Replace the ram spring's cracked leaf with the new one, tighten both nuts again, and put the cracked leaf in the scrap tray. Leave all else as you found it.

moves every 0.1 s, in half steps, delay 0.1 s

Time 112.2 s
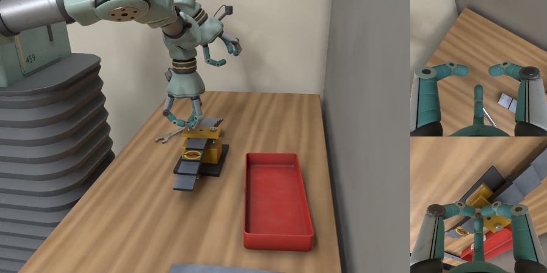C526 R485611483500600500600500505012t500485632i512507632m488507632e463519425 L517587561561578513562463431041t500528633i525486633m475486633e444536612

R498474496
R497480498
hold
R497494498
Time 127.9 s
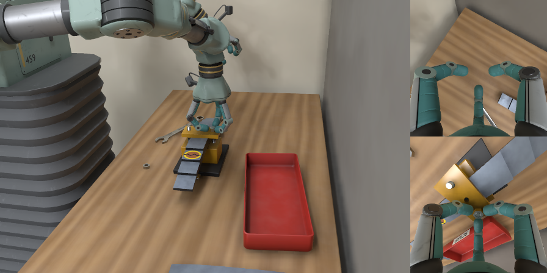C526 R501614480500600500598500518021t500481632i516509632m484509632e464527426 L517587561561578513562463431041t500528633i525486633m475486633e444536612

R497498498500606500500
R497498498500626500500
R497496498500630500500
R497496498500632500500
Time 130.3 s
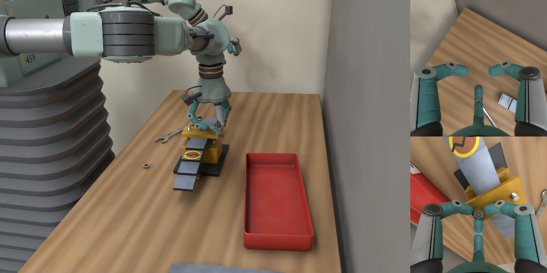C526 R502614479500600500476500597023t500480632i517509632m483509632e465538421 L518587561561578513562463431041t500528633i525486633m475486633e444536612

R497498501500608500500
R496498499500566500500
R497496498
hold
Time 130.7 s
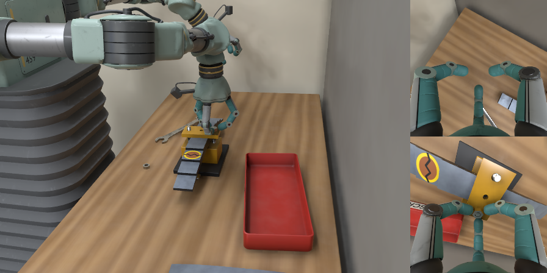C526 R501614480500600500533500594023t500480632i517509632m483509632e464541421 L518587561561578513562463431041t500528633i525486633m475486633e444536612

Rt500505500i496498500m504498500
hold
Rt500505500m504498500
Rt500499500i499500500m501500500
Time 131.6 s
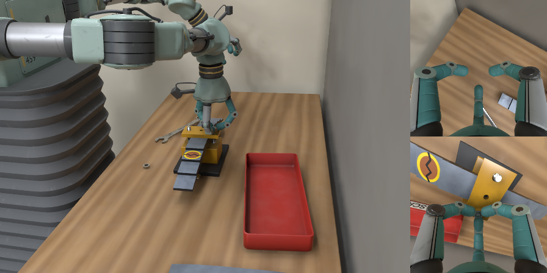C526 R502614480500600500526500596013t500485631i512507631m488507631e464541421 L518587561561578513562463431041t500528633i525486633m475486633e444536612

R497496498500374500500
R498496499501370498500i496496497m506497497
R498498499501370498500
R498498499500368500500
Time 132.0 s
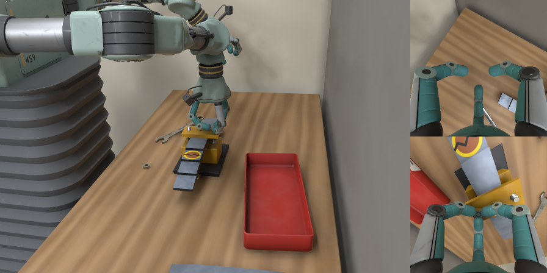C526 R501614480500600500454500589012t500485632i512507631m488507631e465538421 L517587561561578513562463431041t500528633i525486633m475486633e444536612

R497498498500368500500
R498498499500368500500
R498498499500370500500
R498496499500370500500
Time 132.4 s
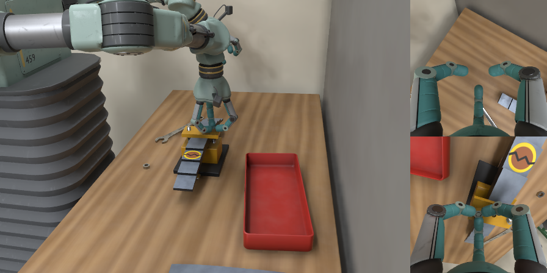C526 R501614480500600501404500528012t500485631i513507631m488507631e465535422 L517587561561578513562463431041t500528633i525486633m475486633e444536612

R498498499500368500500
R498498499500368500500
R498498499501368498500
R498498499501368498500
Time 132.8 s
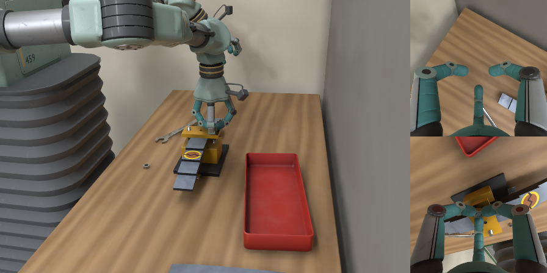C526 R501614480499600500413499450012t500486631i513507631m488507631e465533423 L517587561561578513562463431041t500528633i525486633m475486633e444536612

R498498499500368500500
R498498499500368500500
R497498501500368500500
R497498501500368500500
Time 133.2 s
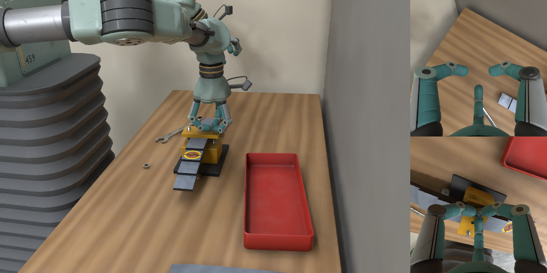C526 R501614479499600500476500403012t500486631i512507631m488507632e465531424 L517587561561578513562463431041t500528633i525486633m475486633e444536612

R497498501500368500500
R497498501500368500500
R497498501500368500500
R497498501500368500500i495497498
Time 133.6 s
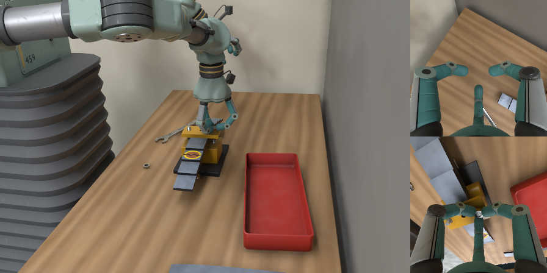C526 R502613479500600500553500415012t500486631i512507631m488507632e464529425 L517587561561578513562463431041t500528633i525486633m475486633e444536612

R497498501500368500500
R497498501500368500500
R496498499500368500500
R496498499500392500500
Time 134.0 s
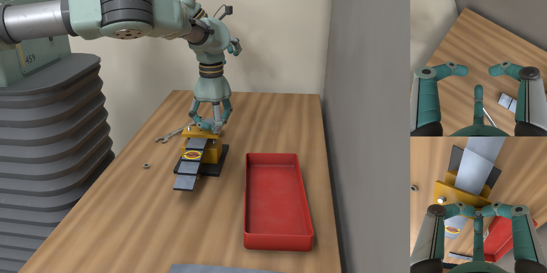C526 R502613479500600499598500480012t500485632i512507631m488507632e464528426 L517587561561578513562463431041t500528633i525486633m475486633e444536612

R496498499500436500500
hold
hold
hold
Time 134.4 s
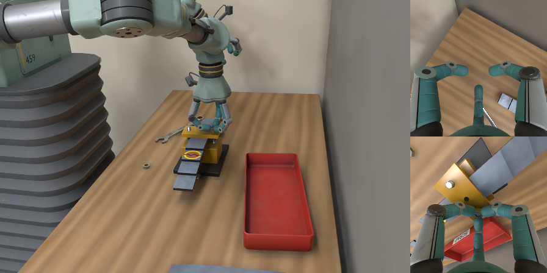C526 R502613480500600499598500518012t500486632i512507631m488507632e464527426 L518587561561578513562463431041t500528633i525486633m475486633e444536612

Rt500503498i497498498m505498497
Rt500501499i499499499m502499499
Rt500499500i501500500m499500500
Rt500498500i502501500m498501500
Rt500497500i503502500m497502500
Rt500497500
Ri502501500m498501500
Ri502501500
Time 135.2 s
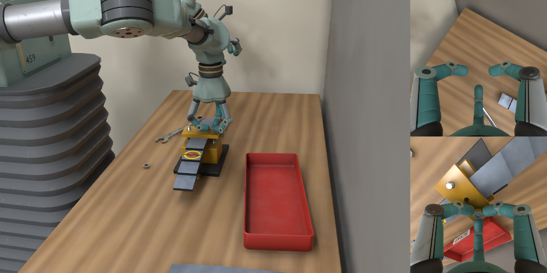C526 R501613480500600499598500518019t500482632i514509632m485509632e464527426 L517587561561578513562463431041t500528633i525486633m475486633e444536612

R499496497500506500500t500499500
R499496497500544500500t500499501i502500501
R497498498500588500500i501500501
R496498499500618500500m499501501
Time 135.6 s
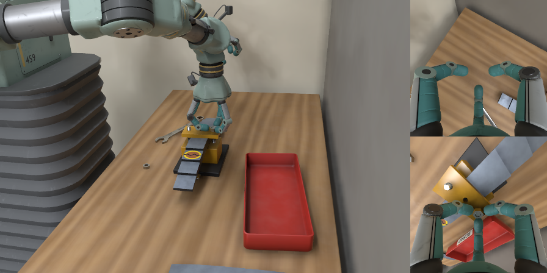C526 R502613480500600499600500504022t500481632i517510632m484509632e464527426 L517587561561578513562463431041t500528633i525486633m475486633e444536612

R497498498500628500500
R498496499500630500500
R497498498500632500500
R497498498501632498500
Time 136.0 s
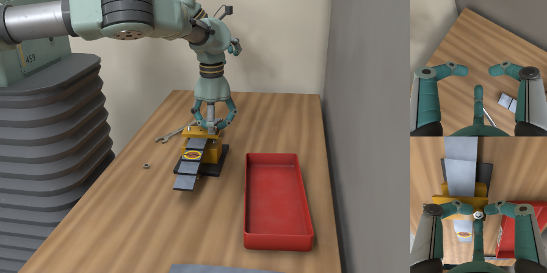C526 R502613480499600499574500433023t500480633i517510632m483510633e464528426 L518587561561578513562463431041t500528633i525486633m475486633e444536612

R497498498501632498500
R497498498500632500500e501516498
R497498498500632500500
R497498498500632500500
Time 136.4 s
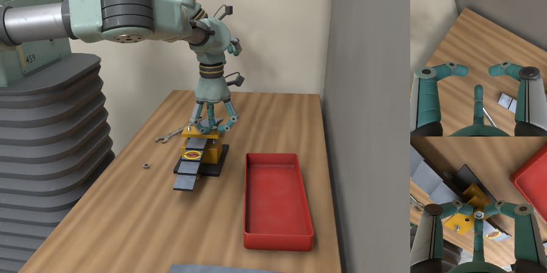C526 R502614480499600500502500400023t500480633i517510633m483510633e464529425 L517587561561578513562463431041t500528633i525486633m475486633e444536612

R497496498500630500500
R497498498500630500500
R498498499500632500500
R496498499500632500500
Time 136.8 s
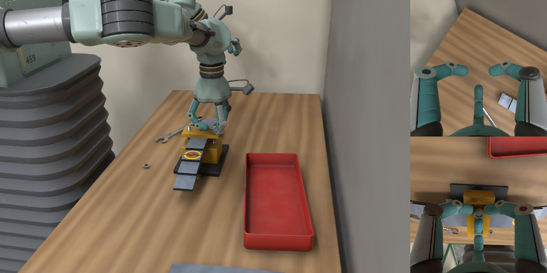C526 R502614480499600500430500429023t500480633i517510633m483510633e465531424 L518587561561578513562463431041t500528633i525486633m475486633e444536612

R497498498500632500500
R497498498500630500500
R498498499500630500500
R498498499500632500500e502522501
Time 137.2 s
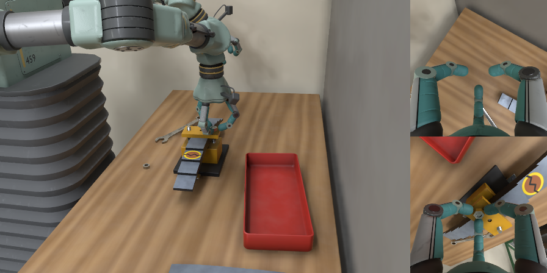C526 R502614480500600501400500501023t500480633i517510633m483510633e465533423 L518587561561578513562463431041t500528633i525486633m475486633e444536612

R496498499500632500500
R496498499500632500500
R497498498500632500500
R497498498500632500500
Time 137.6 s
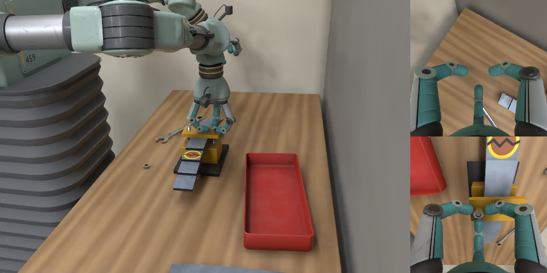C526 R501614480500600501432500573023t500480633i517510633m483510633e465536422 L518587561561578513562463431041t500528633i525486633m475486633e444536612

R497498498500632500500
R498496499500630500500
R498498499500624500500
R498498499500586500500
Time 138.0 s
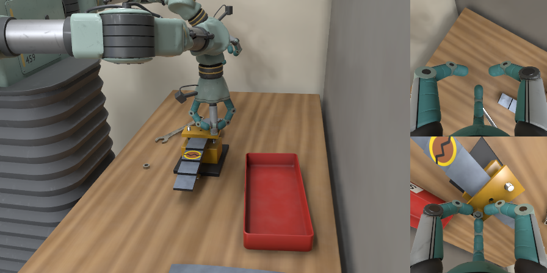C526 R502614480500600500505500600023t500480633i517510633m483510633e465539421 L517587561561578513562463431041t500528633i525486633m475486633e444536612

R497498498500544500500
hold
Rt500504500i496498500m504498500
Rt500505500m505497500
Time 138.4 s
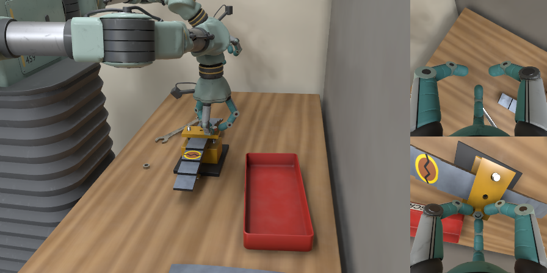C526 R502614480500600500534500594023t500480633i517510633m483510633e465540421 L518587561561578513562463431041t500528633i525486633m475486633e444536612

Rt500505500i496497500
Rt500500499i499499499m501499499
Rt500501498i498499498m502498497
Rt500503497i495497496m505497495
R498496499500492500500t500505497m506497496
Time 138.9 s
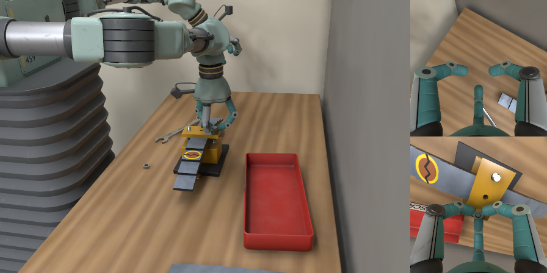C526 R502614480500600500533500594015t500484632i513507632m487507632e464540421 L518587561561578513562463431041t500528633i525486633m475486633e444536612

R497496498500456500500i494497497m506497497
R497496498500412500500t500505498i495497497
R497496498500382500500
R498496499501372498500
